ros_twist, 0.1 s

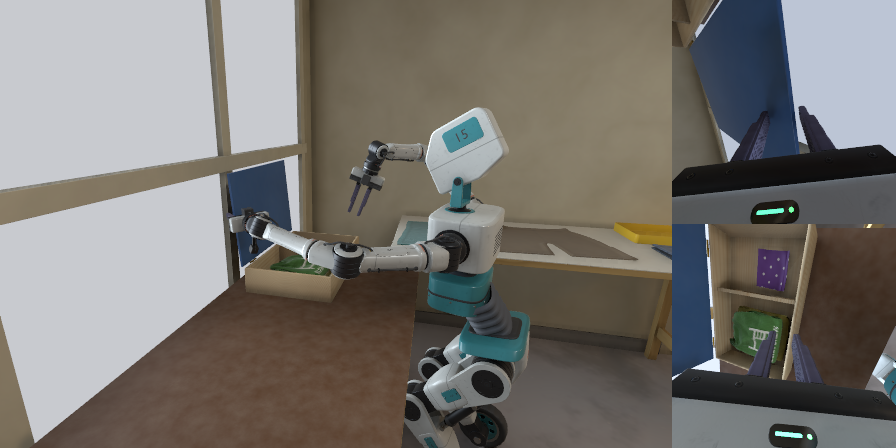R 471 34 286, 32 10 -94, -90 -27 -34, 29. L 779 373 299, 88 -47 -6, 47 88 -6, 52. Base. Camera -213 1297 631, 50 -82 -27, -85 -52 0

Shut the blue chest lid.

right_twist: {linear: {x: 0.000, y: 0.000, z: 0.000}, angular: {x: 0.00, y: 0.00, z: 0.00}}
right_gripper: {position: 0.029}
left_twist: {linear: {x: 0.006, y: 0.008, z: 0.001}, angular: {x: 0.00, y: 0.00, z: 0.00}}
left_gripper: {position: 0.041}
cmd_vel: {linear: {x: 0.000, y: 0.000}, angular: {z: 0.00}}
